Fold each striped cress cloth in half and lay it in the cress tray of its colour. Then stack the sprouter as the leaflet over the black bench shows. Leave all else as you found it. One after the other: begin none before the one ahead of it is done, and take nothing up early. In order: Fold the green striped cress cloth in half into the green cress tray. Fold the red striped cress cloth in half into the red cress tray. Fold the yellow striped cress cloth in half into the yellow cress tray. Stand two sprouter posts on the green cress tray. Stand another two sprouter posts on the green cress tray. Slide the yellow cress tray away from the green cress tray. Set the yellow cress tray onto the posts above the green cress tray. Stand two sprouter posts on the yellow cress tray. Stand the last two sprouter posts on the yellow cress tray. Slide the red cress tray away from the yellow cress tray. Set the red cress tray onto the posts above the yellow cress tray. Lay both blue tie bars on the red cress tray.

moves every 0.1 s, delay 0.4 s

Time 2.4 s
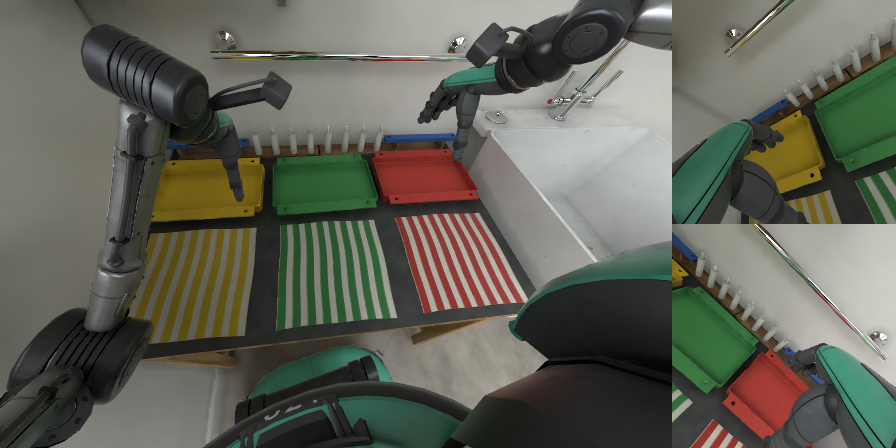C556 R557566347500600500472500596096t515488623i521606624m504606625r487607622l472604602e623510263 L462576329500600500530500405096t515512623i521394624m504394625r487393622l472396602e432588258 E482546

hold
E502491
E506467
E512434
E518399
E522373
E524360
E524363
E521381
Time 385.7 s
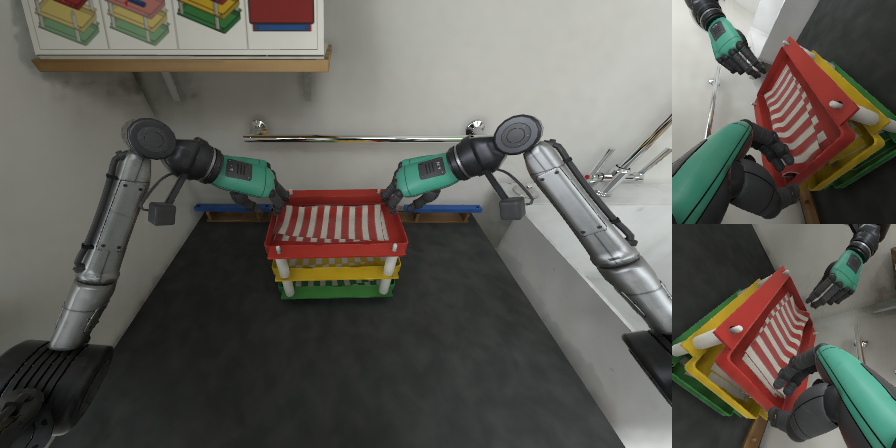C543 R540581347499591541400499501024t515527624i524567626m506567625r490541566l478539559e604575269 L466579346497591541400501491025t515473624i523433625m506433625r490459565l478461559e414587270 E500533

R512498506498512503500 L490498508499489497500e502503499
R512499506499512504500 L489499508498489497500e503503499
R513499506499511504500 L488499508498489496500
R513499506498511503500 L488499508499489497500
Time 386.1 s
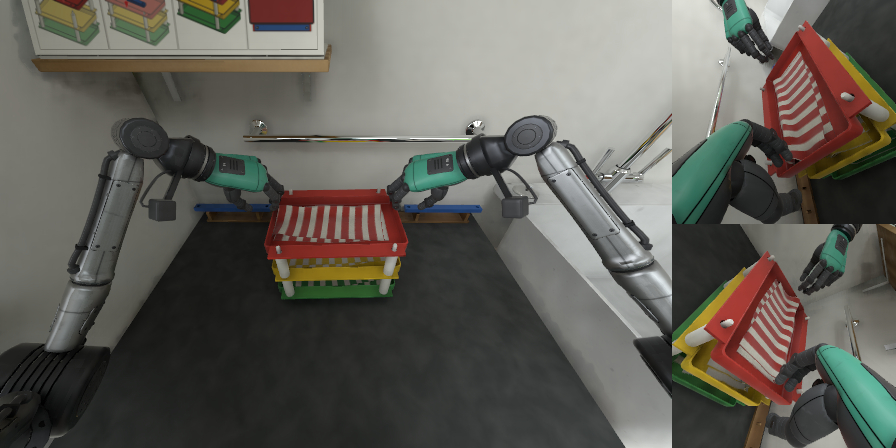C543 R544580349502592539401495516034t515522624i524572626m506571625r490541566l478539559e606575267 L462578348495592538403505477035t515478624i523428625m506428625r490459565l478461559e414587269 E500533

R513499507498512503500 L488500508499489497500
R513500507498512503500 L488500508499489497500
R513500507499512503500 L488500509498489497500
R514500507499512503500 L488500509498489497500
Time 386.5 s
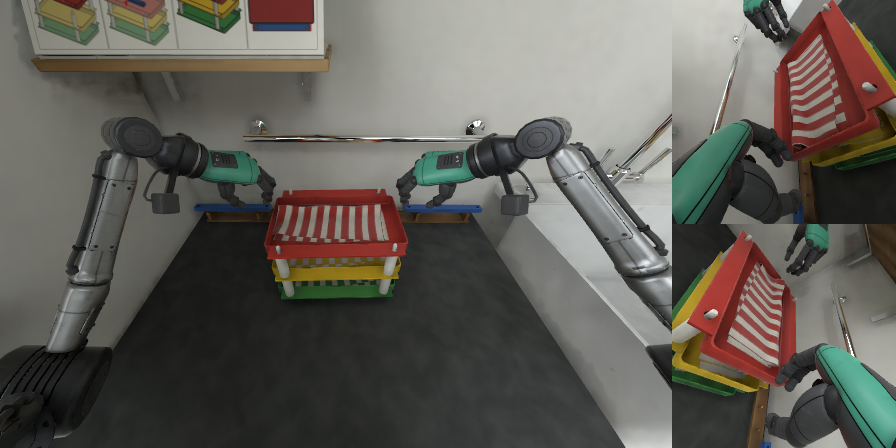C543 R549580351503593536406491532035t515522624i524572626m506571625r490541566l478539559e608575264 L457578351494593535408509462035t515478624i523428625m506428625r490459565l478461559e414588269 E500533

R514500507498512503500 L487501509499489497500
R514502508498511504500 L487502509499489497500
R515503509498511503500 L486504510498489497500
R516505509498512503500 L485505510498490497500
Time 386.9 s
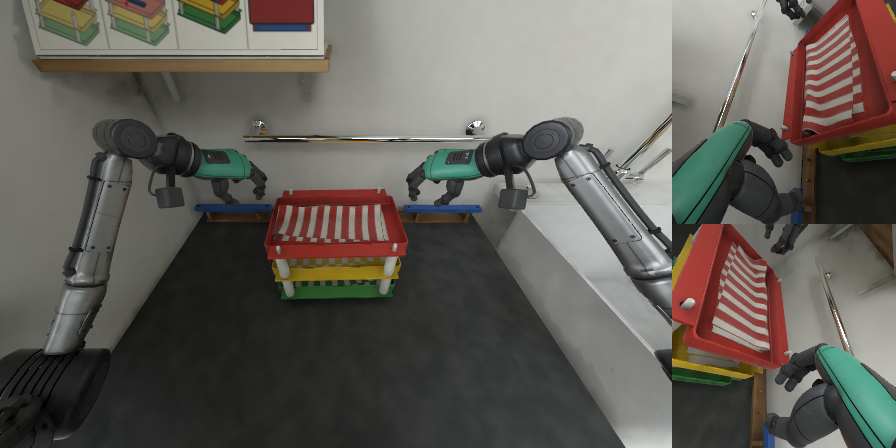C543 R555580354505594533413488547035t515522624i524572626m506571625r490541566l478539559e609575263 L453578355493594532415512448035t515478624i523428625m506428625r490459565l478461559e414588268 E500533

R516506510499512503500 L485506510499490497500
R516508511499512504500 L485507510499489497500
R517508511498512503500 L484509510499489497500
R517509511498512503500 L484509511499489497500
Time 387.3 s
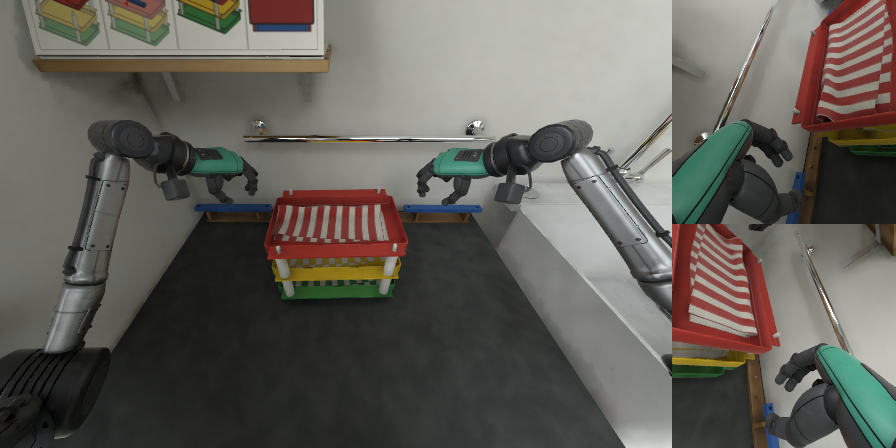C543 R561581357505595530422485561035t515522624i524572626m506571625r490541566l478539559e610575262 L447579359493595529425514435035t515478624i523428625m506428625r490459565l478461559e414588269 E500533

R516509512499511503500 L484510511498489497500
R516511512499511503500 L485510511498489497500
R515511512498512503500 L485511511499489497500
R515511513498512503500 L486512512499489497500
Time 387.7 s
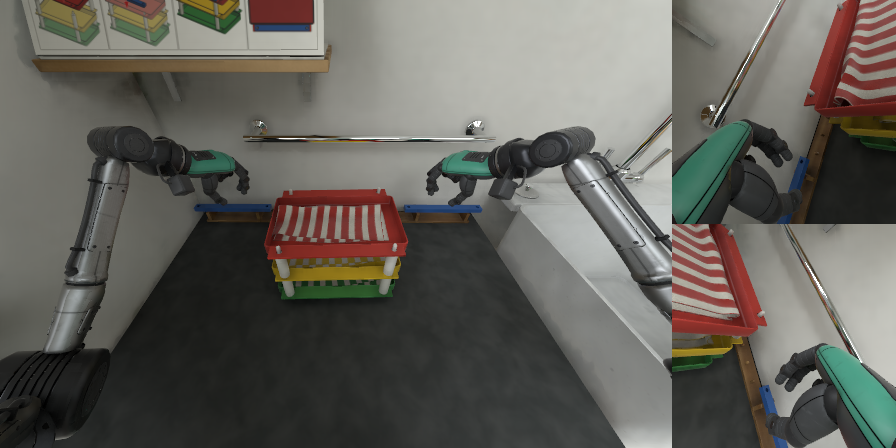C543 R568584361506596526435484574035t515522624i524572626m506571625r490541566l478539559e610576261 L441582363493596526436516425035t515478624i523428625m506428625r490459565l478461559e414589268 E500533

R515511513498512503500 L486512512499489497500
R514512513499512503500 L487512512499489497500
R513512513499512503500 L488512513499489497500
R513512513499511503500 L489512513498489497500
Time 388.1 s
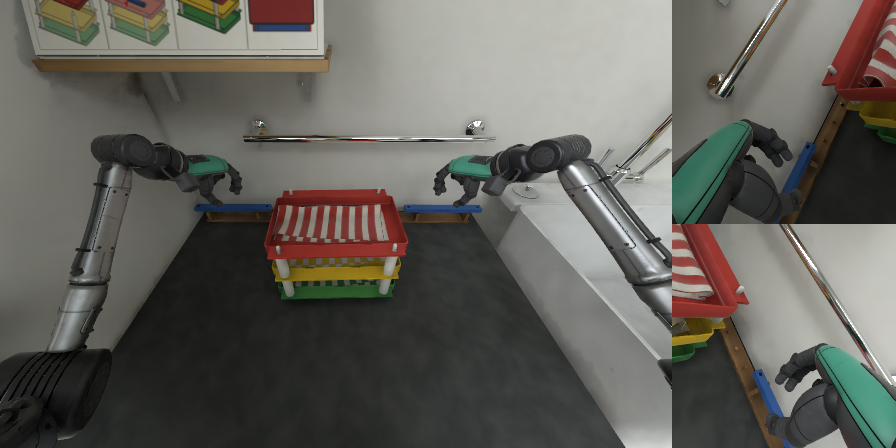C543 R574588366505597523448483584035t515522624i524572626m506571625r490541566l478539559e609577261 L435586367494597523449517415035t515478624i523428625m506428625r490459565l478461559e414589268 E500533

R512512513498511503500 L490512513498489497500
R510512513498510503500 L491512513499490497500
R509511513499510503500 L492512514499492498500
R508511513499508502500 L492512514499493498500
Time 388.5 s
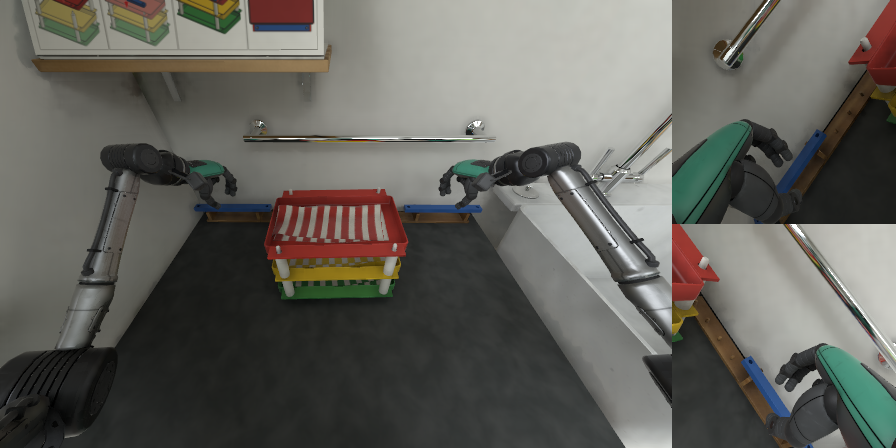C543 R580593371504598520464483592035t515522624i524572626m506571625r490541566l478539559e607578263 L429591373496598520464517408035t515478624i523428625m506428625r490459565l478461559e416589269 E500533

R508513514499507502500 L493513514500494498500
R507514515499506502500 L494514514500494498500
R507514515500507501500 L494514515499494499500
R506515515500507501500 L494515515499494499500
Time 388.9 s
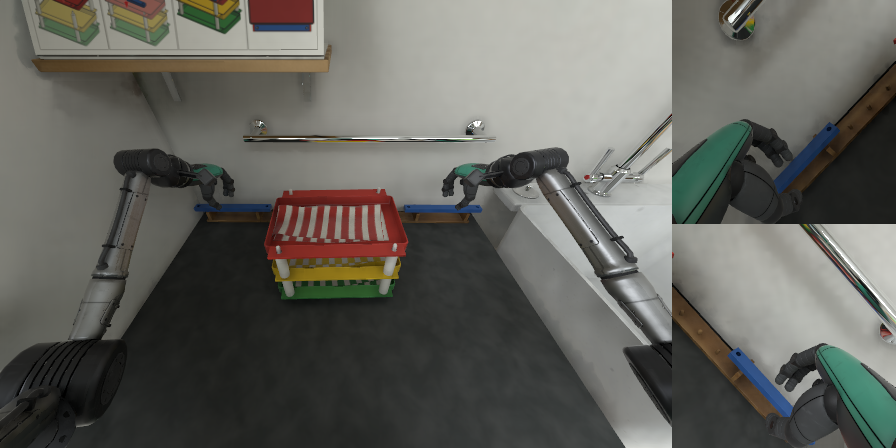C543 R585598376503599517478484596035t515522624i524572626m506571625r490541566l478539559e604579266 L426596378497599517478516404035t515478624i523428625m506428625r490459565l478461559e418589271 E500533

R505515515499506502500 L494515515500494499500
R504514516499506502500 L495515515500494499500
R504514515500506501500 L495513515500494499500
R503513513500505501500 L496512513500495499500
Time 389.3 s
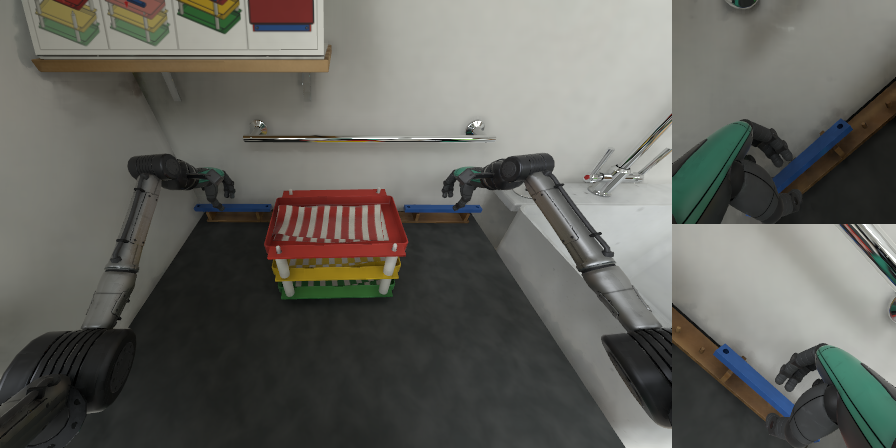C543 R588604382502599515488485598035t515522624i524572626m506571625r490541566l478539559e600579270 L423602384499599515486515402035t515478624i523428625m506428625r490459565l478461559e421587274 E500533

R503510510500504501500 L498510510500496499500
R501505506 L499506505
hold
L500500499500500500500
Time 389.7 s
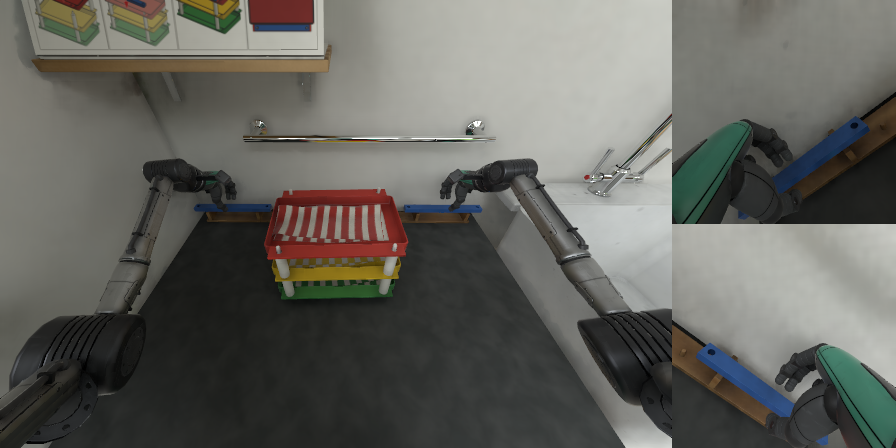C543 R590610388500599514497486599035t515522624i524572626m506571625r490541566l478539559e595578274 L421608391499599514495514401035t515478624i523428625m506428625r490459565l478461559e423584278 E500533

hold
L500499500
hold
R500500500 L500500501
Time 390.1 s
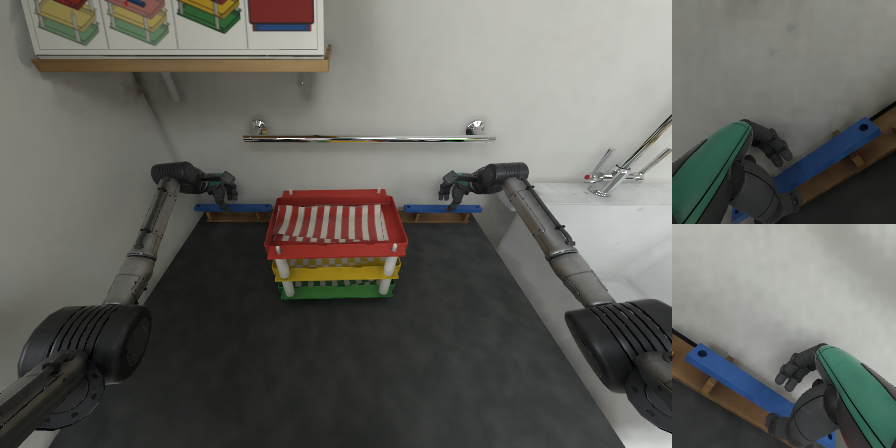C543 R590613391500599514501486599035t515522624i524572626m506571625r490541566l478539559e593577277 L420611393500599514499514401035t515478624i523428625m506428625r490459565l478461559e425583280 E500533

R500502502 L499502503
R500504503 L499503505
R500505504 L499504506
R500507503 L500506506
R500509504m500502500 L500509506
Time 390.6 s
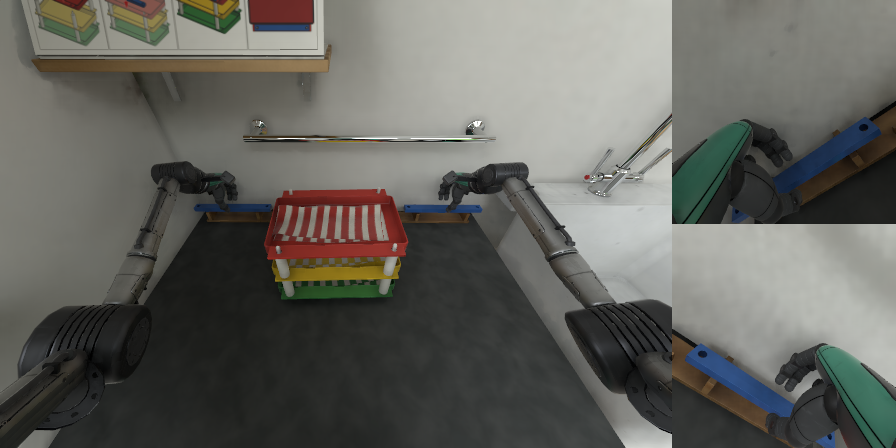C543 R590613391500599514501486599035t515522624i524572626m506571625r490541566l478539559e593578277 L420611393500599514499514401035t515478624i523428625m506428625r490459565l478461559e425583280 E500533

R500511504m501503500 L500512505m500495500
R500511503 L500513504
R500512503 L500513504m500492501
R499511503498500500500m500504501 L501511504m500491501
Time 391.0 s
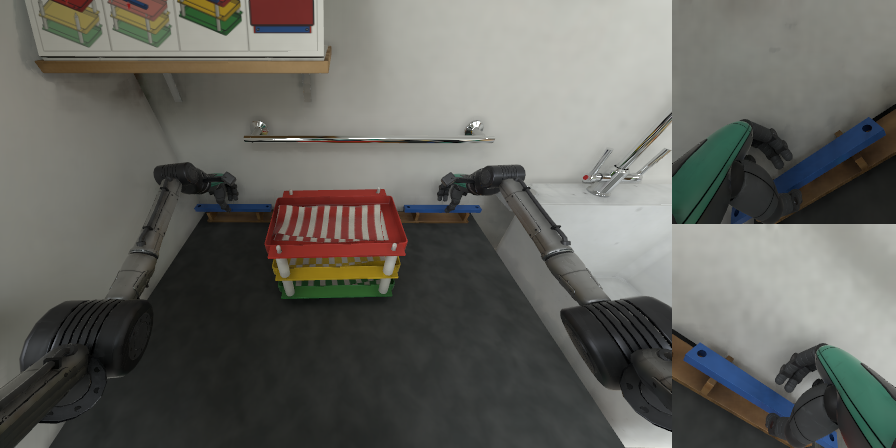C543 R590614393500599515501485599034t515522624i524572626m506570625r490541566l478539559e591577279 L420612396500599515499515401033t515478624i523428625m506432625r490459565l478461559e425581282 E500533

R499508503m500505501 L501510504m500490501
Lm500490501
Lm501490501
Lm501489501
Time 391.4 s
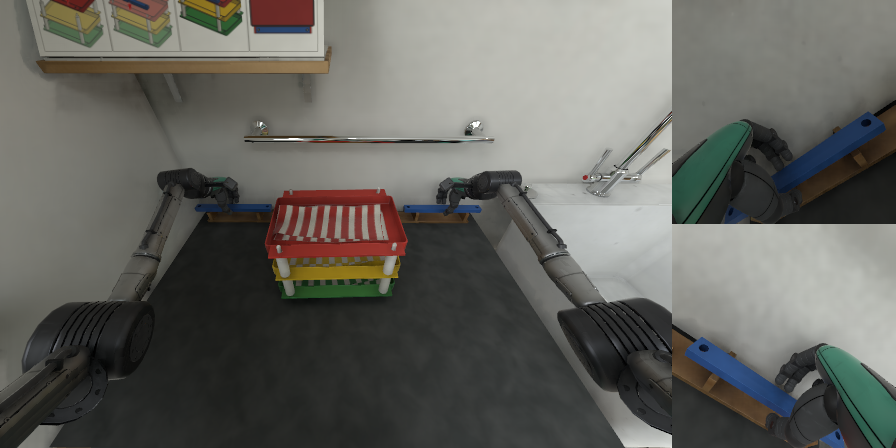C543 R591617393500599515501485599034t515522624i524572626m507570625r490541566l478539559e591578278 L419615396500599516499516401032t515478624i523428625m506433624r490459565l478461559e425582282 E500533

L501505505
Rt500502500i500497500m499500500 Lt500498500i500502500m500496501
R500503503499500500500t500505499i500496499m500498499 L501504505497500500500t500496500i500501500m500501500
R500502502500500500500t501511498i500494498m500494498r500500498l501500498 L501502504498500500500t501491499i500503500m500504499r500500499l501500499
R500501501501500500500t500501500i500499500m500499500r500500501l501500500 L501501502499501499500t501485497i500507499m500506498r500500497l501500497
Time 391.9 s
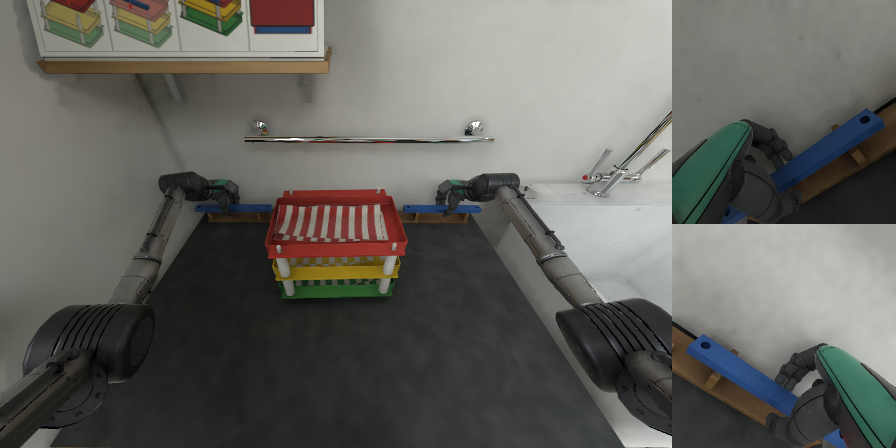C543 R591619393500599515501485599035t515522624i524572626m507571626r490541566l478539559e591579279 L419616396500599517499517401034t515478624i523428625m507430625r490459565l478461559e426583282 E500533

R500499500502500500500m500502501r500500501 L501499500500501499500t500502500i500501500m500496500r500501501l500500501
Rt499495501i500502501 Lt499505501m500494501r500500502
R501499499 L501500500t499506501i500497501m500493501r500500502l500500502
R501500498t500499500m500502500 L501500500m500494501
Rm500501500 L501500500t500501500m500494501
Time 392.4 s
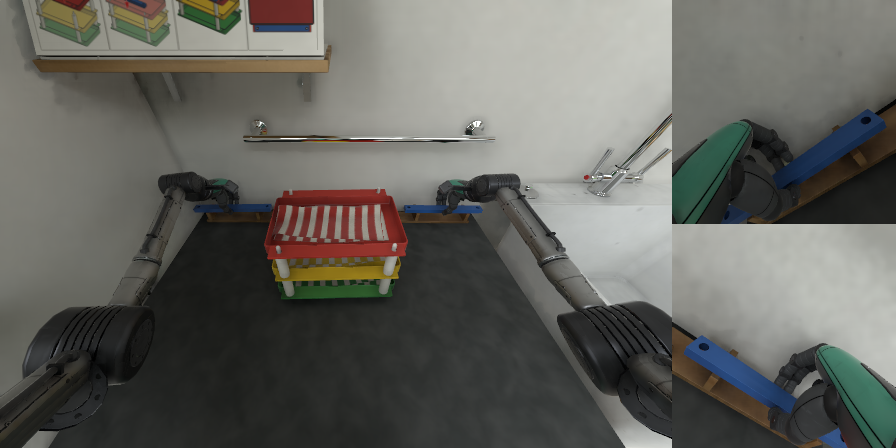C543 R590619392500599516501484599023t516529623i524567625m506567624r490540565l479539558e591579277 L419616396500598518499518402022t516471624i523432625m506435624r490459564l479461558e425583280 E500533

R500501499499500500500m500499500 L500500500499500500500i500501500
R500502500498500500500m500499500 L500501500498500500500t500499500
R500503500497500500500 L500502501497500500500
R500503500497500500500 L500503501497500500500
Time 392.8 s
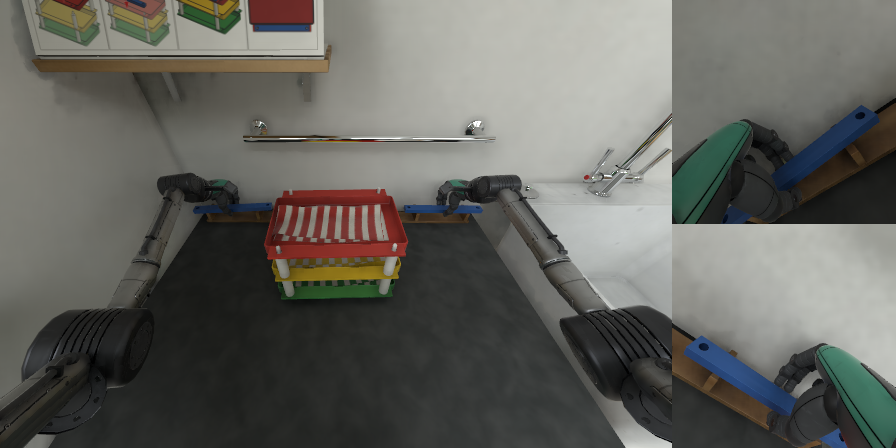C543 R591618392500598518501482598030t515524624i524569626m506570625r490540566l479539559e592580276 L420617395501598518499518402030t515476625i524430626m506432625r490460566l479461560e425584280 E500533

hold
Lm500498501
Lm500499500
hold
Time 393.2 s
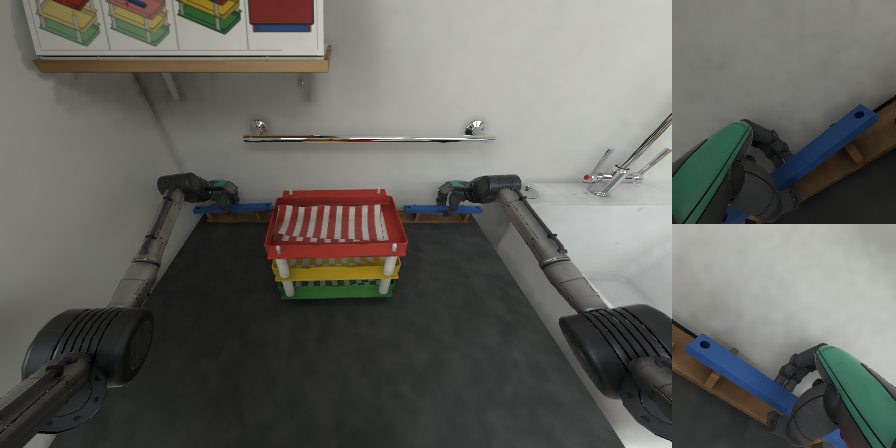C543 R591619392500599515501485599030t515524624i524569626m506569625r490540566l479539559e591579276 L419617395501599516499516401031t515476625i524431626m506429626r490460566l479461560e425583280 E500533

hold
Rt500504500i500494500m500495500 Lt500495500i500506500m500505500
hold
Rt500504500i500494500m500495500 Lt500495500i500507500m500505500
Rt500504500i500494500m500495500 Lt500500499i500502500m500506500
Rt500499500i500499500m500497500 Li500501499
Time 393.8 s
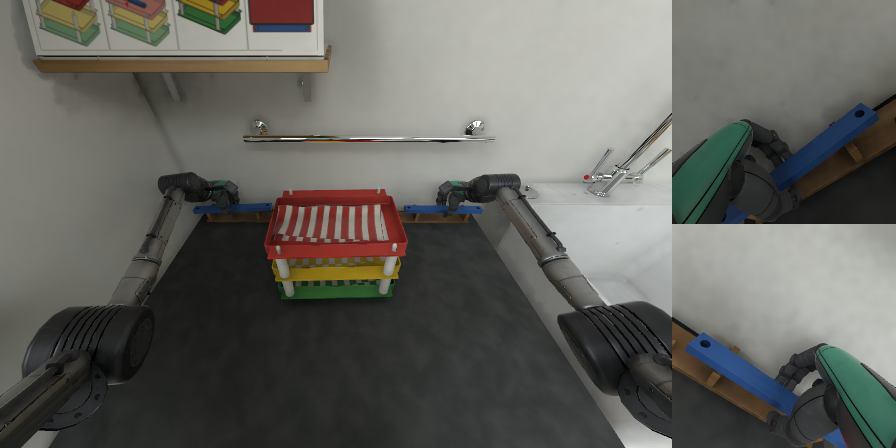C543 R591619392500599514501486599030t515524624i524569626m506569625r490540566l479539559e591579277 L419617395500599515499515401030t515476625i524431626m506430625r490460566l479461560e425583280 E500533

Rt500505499i499496499m500498499r500500499
Rt501511497i499495498m500496498r500500497l500500498 Lt500492499i500505499m500501499
Rt501516496i499493497m499495497 Lt501486497i499508498m500503497r500500497l500500497
Rr500500497l500500497 Lt501482496i499509498m500505497l501500497
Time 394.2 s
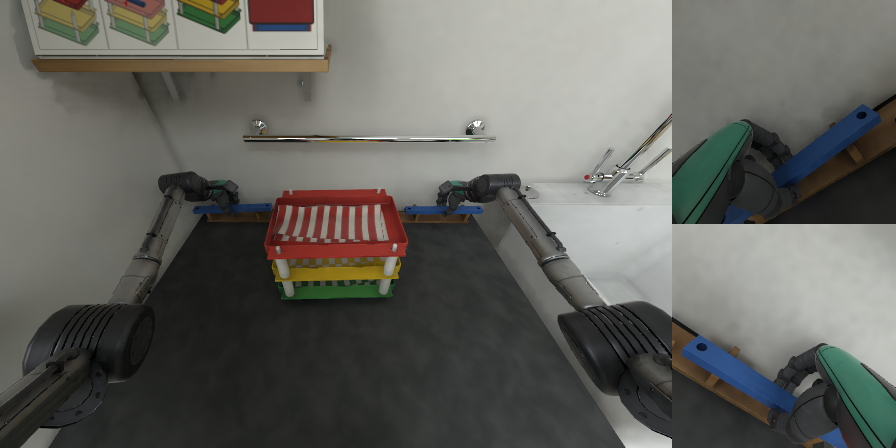C543 R591620391500599514501486599021t515527624i524564626m506564626r490540566l479539559e591579277 L419618395501599515499515401022t515473625i524436626m506436626r490460566l479461560e426583281 E500533

Rt501515496i499492498m500493498r500500497 Lt501484496i498509497m500506497r500500497
Rr500500497l501501498 Lt502485496r500500497l501499498
Rm500493498r500500497l501501498 Ll500500498
Lr500500497l500500498
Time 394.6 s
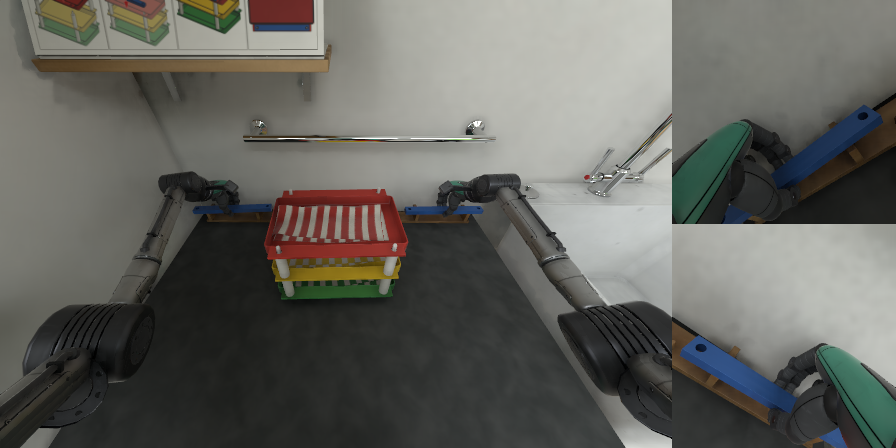C543 R591620391500599514501486599020t515528624i524562626m506563625r490540564l479539558e591579277 L420618395501599514499514401020t515472624i524437626m506437625r490460565l479461559e426583281 E500533

Rt502515496r500501497l500500498 Lr500500497l500500498
hold
Rr500501498l500500498 Lm499506498r500499497l500499498
R499498500 L500498499
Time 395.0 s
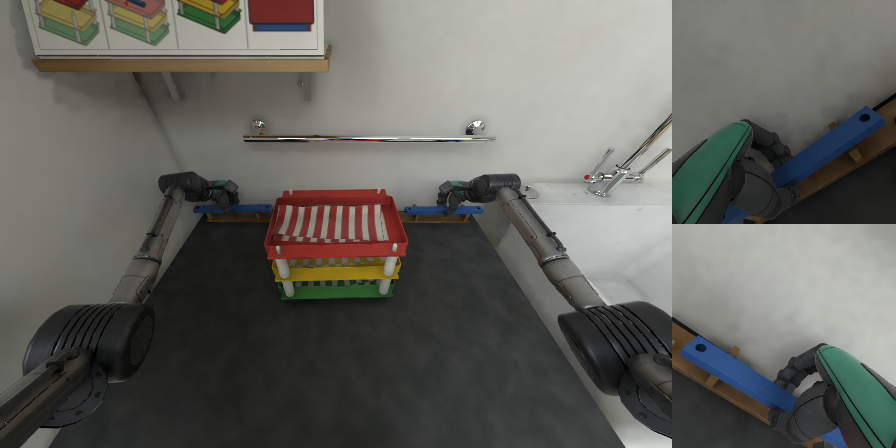C543 R591620391500599514501486599019t515528624i524562626m507563626r490540560l479540554e591579277 L420618395501599514499514401019t515472624i523437625m507437625r490460561l479460555e426583281 E500533

R499496499r499501498l500501499 L501496499
R500494498 L501495498r499499499l500499499
R501494496 L501493497
R501492495 L501492495
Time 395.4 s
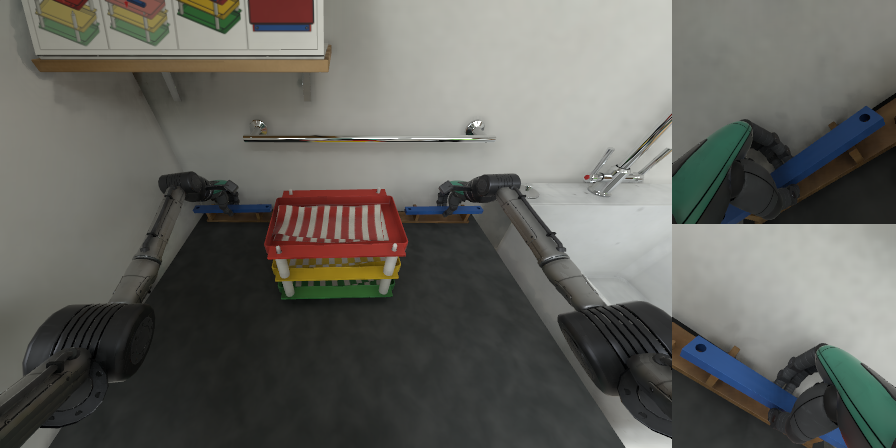C543 R591620391500599514501486599019t515528624i524562626m506563626r490541558l479540552e591579277 L420618395501599514499514401019t515472624i523437625m506437625r490459558l479459553e426583281 E500533

R500491494 L501491494i499509498r500498499l500500499
R500489492 L501490491
R500489489 L501489488499500500500
R500488486 L502488484
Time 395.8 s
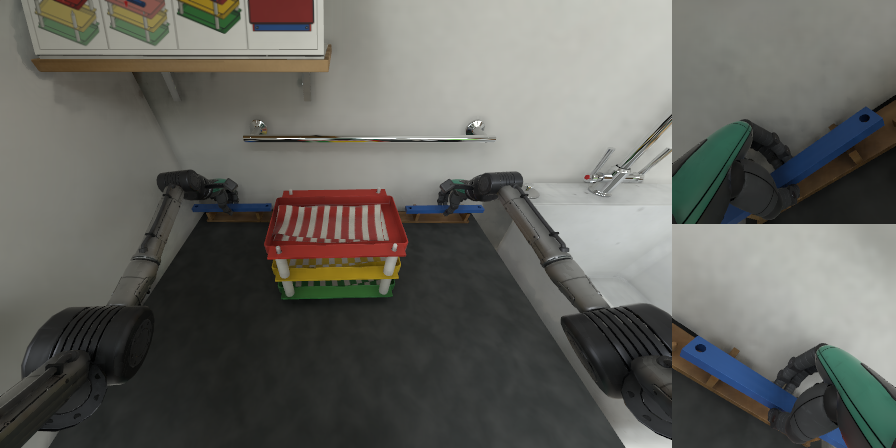C543 R590618390500599514501486599019t515528624i524562626m506563625r490542556l478541551e592579276 L420616394501599514499514401019t515472624i523437625m506437625r490458557l478458552e425583280 E500533

R499487484 L502486481
R499487483 L503487478
R499486482 L503487477
R498487483 L503487477
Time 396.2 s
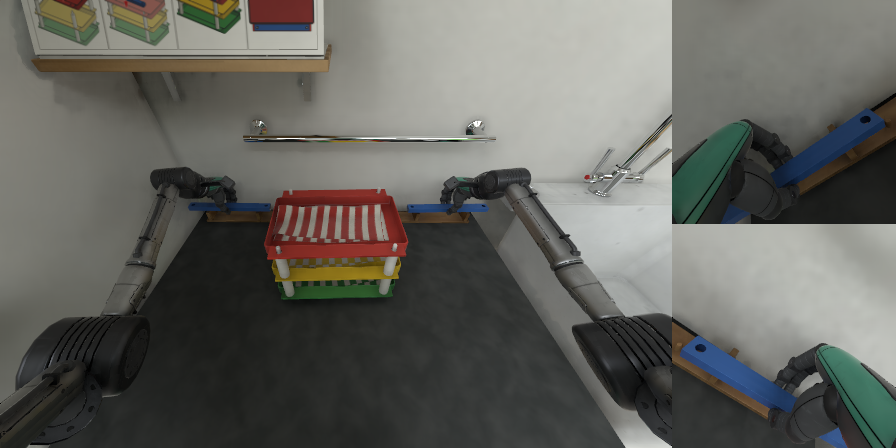C543 R591614387500599514501486599019t515528624i524562626m506563625r490542556l478541551e595580273 L420612390500599514499514401019t515472624i524437626m506437625r490457556l478458551e424585277 E500533

R498488483 L503487478
R497488485 L503488479
R497489487 L504489480
R496489488 L504489481
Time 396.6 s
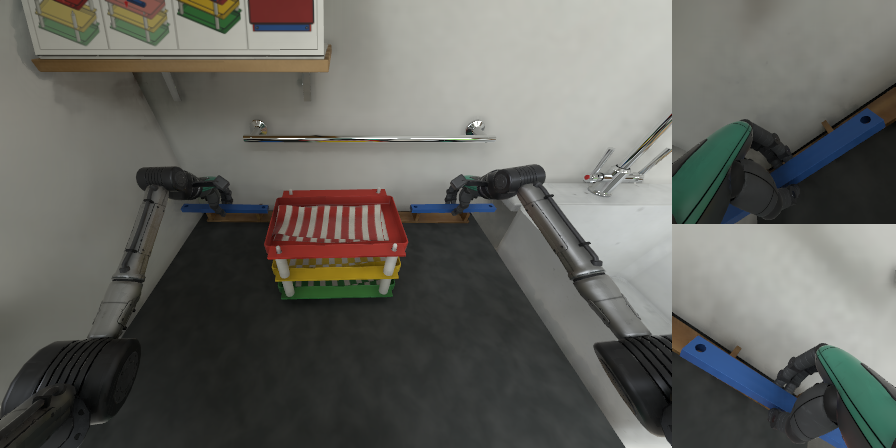C543 R590608380500599514501486599019t515528624i524562626m506563625r490542556l478541551e599582268 L422607381500599514499514401019t515472624i524437626m506437625r490457556l478458551e422590272 E500533

R496489488 L504490481
R495490487 L504489480t503485496i499510497e500507490
R495490488 L505490480
R494490488 L506490480
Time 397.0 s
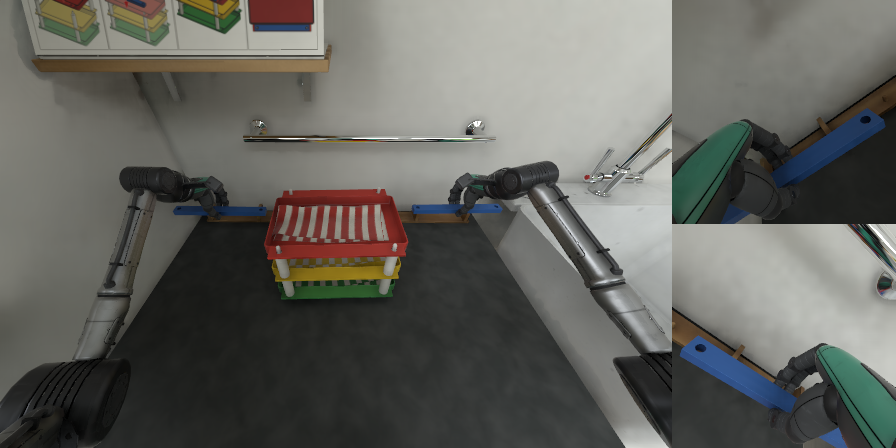C543 R589604374500599514501486599019t515528624i524562626m506563625r490542556l478541551e602582264 L423602373500599514499514401019t515472624i524437626m506437625r490457556l478458551e419593266 E500533

R494490489e506497495 L505490481
R494492490 L505491481
R494492491 L505491483
R494493492 L505493485
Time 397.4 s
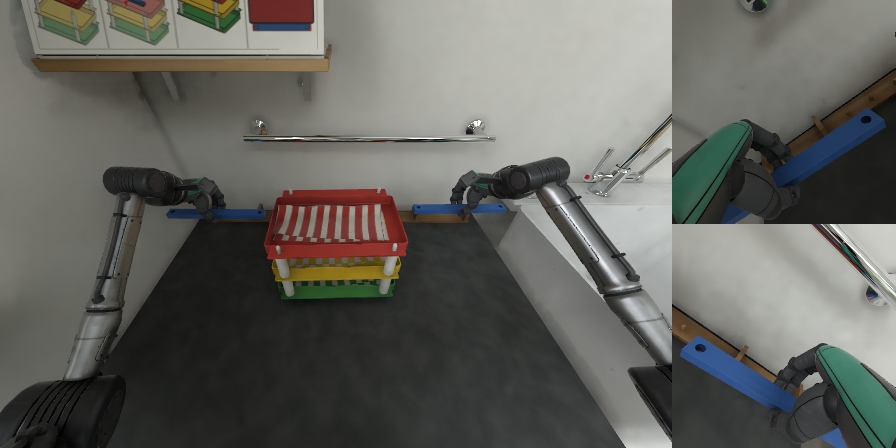C543 R586600370500599514501486599019t515528624i524562626m506563625r490542556l478541551e605582261 L425598365500599514499514401019t515472624i524438626m506438625r490457556l478458551e419596262 E500533

R495494494 L504494487
R497496496 L502497492
hold
hold
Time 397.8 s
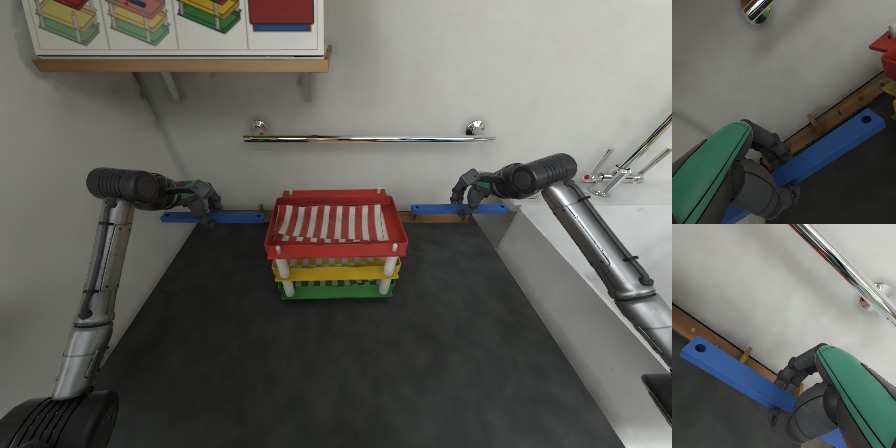C543 R584597366500599514501486599019t515528624i524562626m506563625r490542556l478541551e606582259 L427595357500599514499514401019t515472624i524438626m506438625r490457556l478458551e418598258 E500533

Lt503485496m500505499
hold
R500496500 L500496500
R500488500e497492500 L500488499501500500500e496488498
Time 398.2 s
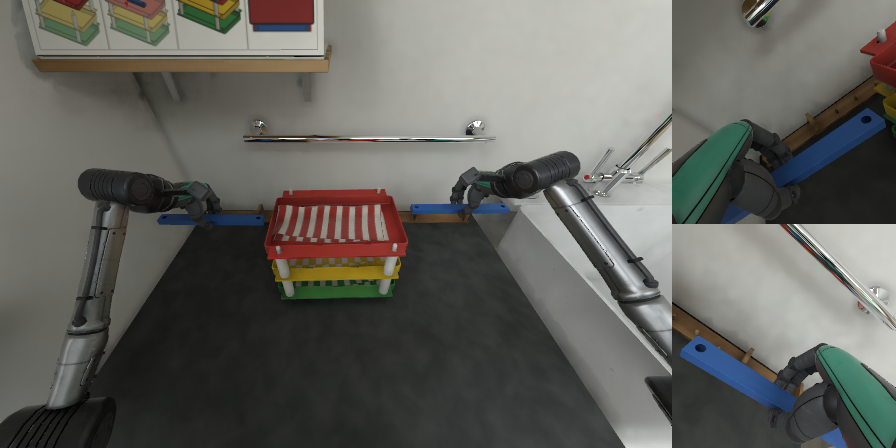C543 R583596364500599514501486599019t515528624i524562626m506563625r490542556l478541551e607582258 L428594355500599514499514401019t515472624i524438626m506438625r490457556l478458551e418599256 E500533

R500478500501500500500e494483499 L500478499e494477496
R500470499e493476498 L500470499i498511496m500505498e494468496
R500471498e493476499 L500471498e495468498
R500475499e494477499 L500475499e496471497
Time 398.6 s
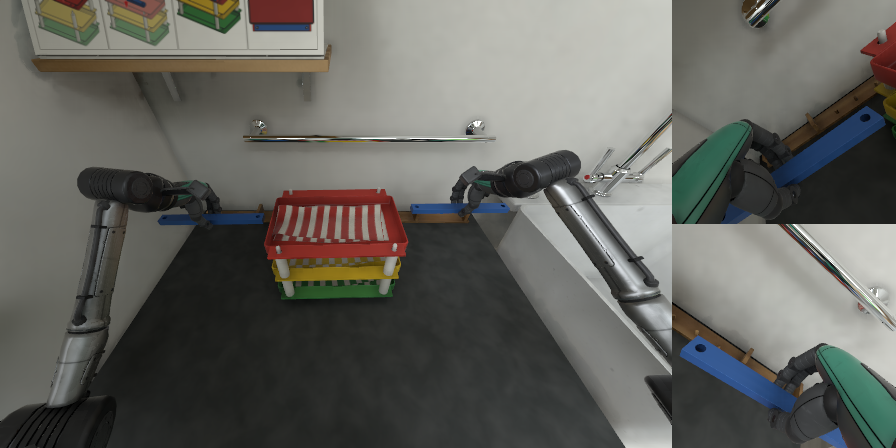C543 R583595365500599514501486599019t515528624i524562626m506563625r490542556l478541551e607582258 L428593355500599514499514401019t515472624i524438626m506438626r490457556l478458551e418599256 E500533

R500480500e494478499 L500480501e496473496
R500485500e493480498 L500484501e497474495
R500490500e493483497 L500489500e497477493
R500497500499500500500e494491498 L500497499e498487495
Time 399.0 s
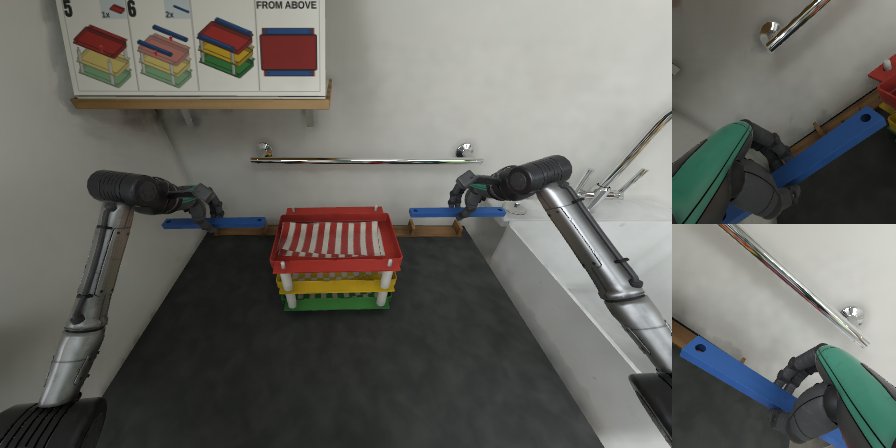C541 R583594370500599515501485599019t515528624i524562626m506563625r490542556l478541551e605584264 L428593360500599515499515401019t515472624i524438626m507438626r490457556l478458551e415599261 E500533

hold
hold
hold
hold
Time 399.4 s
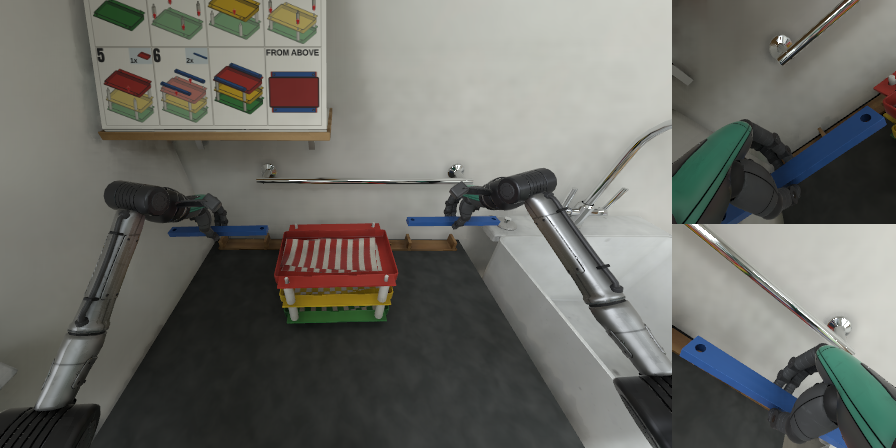C539 R583599373500599514501486599019t515528624i524562626m506563625r490542556l478541551e602586266 L428597364500599514499514401019t515472624i524438626m507438626r490457556l478458551e414598262 E500533

R494497499 L501498499
R488498499 L502498498
R482499500 L503499497
R480499500 L504499497
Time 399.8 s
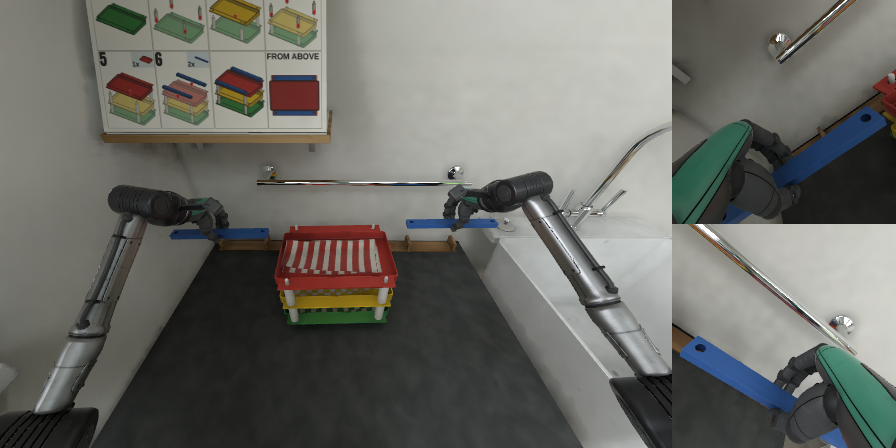C539 R583599373500599513501487599019t515528624i524562626m506563625r490542556l478541551e601586266 L428598364500599514499514401019t515472624i524438626m507438626r490457556l478458551e414597261 E500533

R477498500 L504499497
R476498500 L504499496
R476498500 L504499496
R475499500499500500500 L504499496499501500500
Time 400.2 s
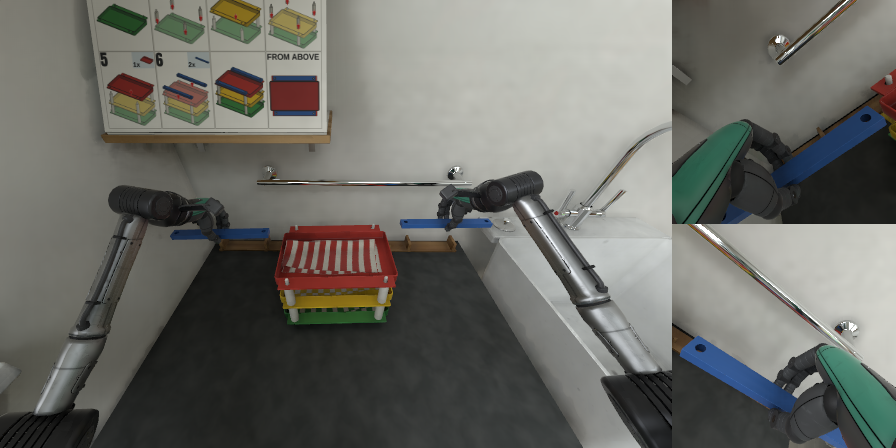C539 R578599374500599513501487599019t515528624i524562626m506563625r490542556l478541551e600586267 L429597363500599514499514401019t515472624i524438626m507438626r490457556l478458551e414597261 E500533

R475499500 L504499496
R475499501 L504499496500500500500
R476499501 L504500496
R476499500 L504499496
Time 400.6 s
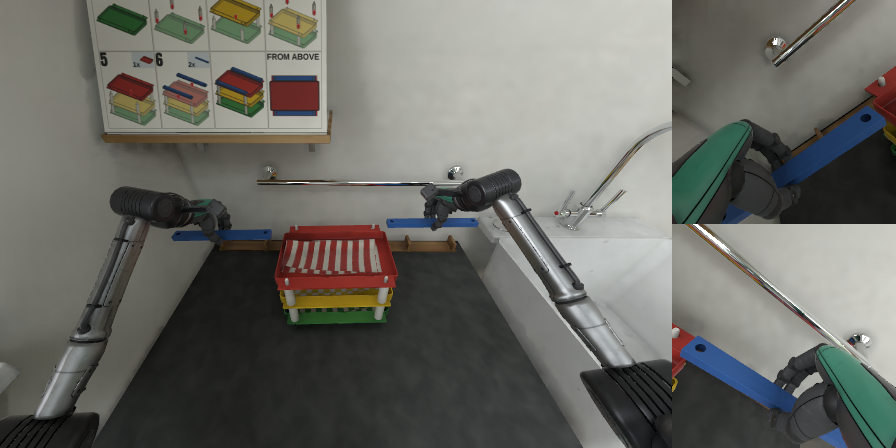C539 R568599374500599513501487599019t515528624i524562626m506563625r490542556l478541551e596587270 L430597362500599514499514401019t515472624i524438626m507438626r490457556l478458551e414598261 E500533

R476499500 L504499496
R475499501499499500500 L504499496
R475499501 L504499496
R476499501 L503499496
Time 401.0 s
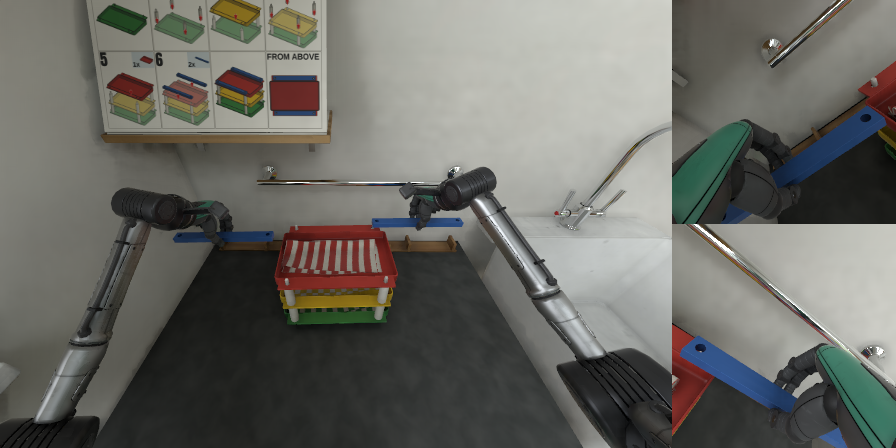C539 R558599374500599513501487599019t515528624i524562626m506563625r490542556l478541551e591588273 L432597360500599514499514401019t515472624i524438626m507438626r490457556l478458551e415598260 E500533

R476499500 L503499496
R476499501 L503499496
R475499501 L504499496
R476499501 L504500496
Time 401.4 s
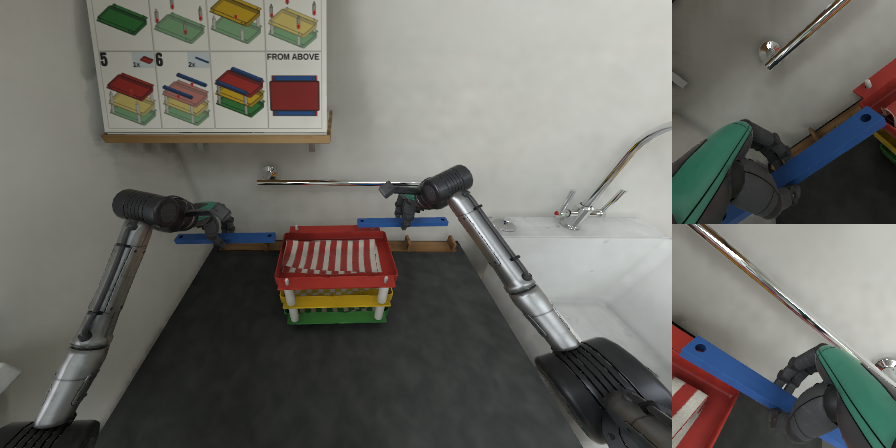C539 R548599375500599512500488599019t515528624i524562626m506563625r490542556l478541551e586588276 L434597359500599514499514401019t515472624i524438626m507438626r490457556l478458551e415599259 E500533

R476499501 L503499496
R476499501 L503499496t504485496
R475499501 L503499495
R476500501 L503500495
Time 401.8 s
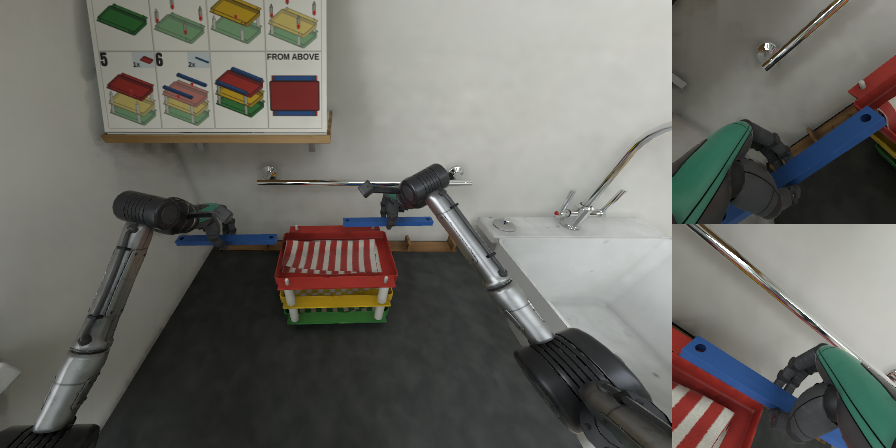C539 R538599375500599512500488599019t515528624i524562626m506563625r490542556l478541551e580589279 L435597357500599514499514401019t515472624i524438626m507438626r490457556l478458551e415599258 E500533

R475500501 L503499495
R476500501 L503499496
R475499502e490492509 L503499496
R475499502e495488511 L503499496
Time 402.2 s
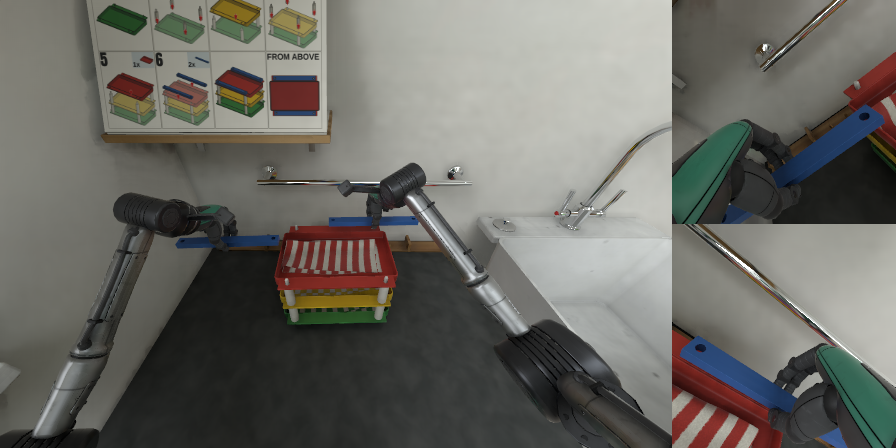C539 R528599376500599512500488599019t515528624i524562626m506563625r490542556l478541551e574588282 L436597355500599514499514401019t516472625i524438626m507438625r490457556l478458551e415600257 E500533

R476499502e496486512 L503499495
R476500501e494487511 L503499495
R477500501e490490509 L502499495
R478500501 L502499496
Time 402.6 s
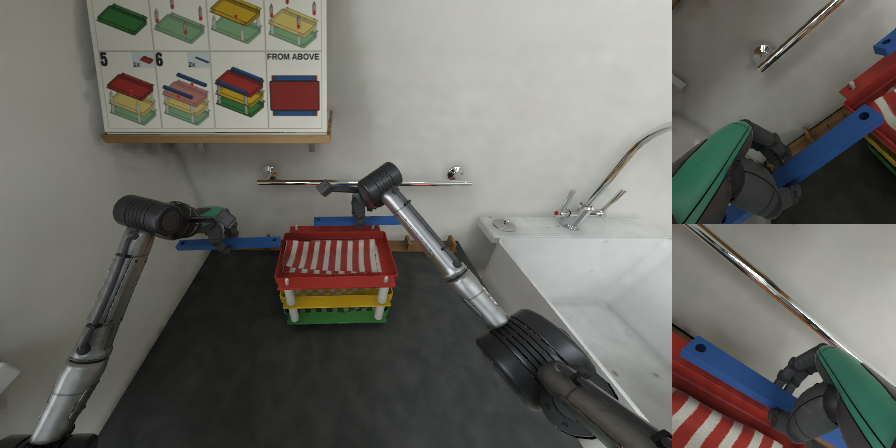C539 R518599377501599512500488599019t515528624i524562626m506563625r490542556l478541551e568586285 L437597354500599514499514401019t516472625i524438626m507438625r490457556l478458551e415601256 E500533

R481499502 L502500496
R485499501 L502500497
R492499501 L501499498
R497500500
